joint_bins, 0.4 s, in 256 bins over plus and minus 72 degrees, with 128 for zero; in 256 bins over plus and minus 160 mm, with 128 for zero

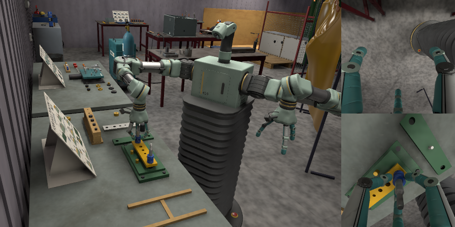R joints 96 41 -102 109 -120 99 50, 468 -200 95, -1 -4 -100, -97 23 0, 31, tips 0 -23 146, 22 13 146, -20 10 146. L joints 122 86 -98 132 -122 135 -92, 290 403 228, 0 0 -100, 0 -100 0, 142, tips 0 82 147, 71 -41 147, -71 -41 147. Torso joints 380. Base. Camera 1349 572 753, -76 -51 -41, -58 81 7

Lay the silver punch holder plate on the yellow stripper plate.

144 130 131 128 137 141 118 65 128 127 128 127 128 128 127 129 128 128 128 128 128 128 128 128 255 128 128 128 128 128 128 128 128 128 128 128 128 128
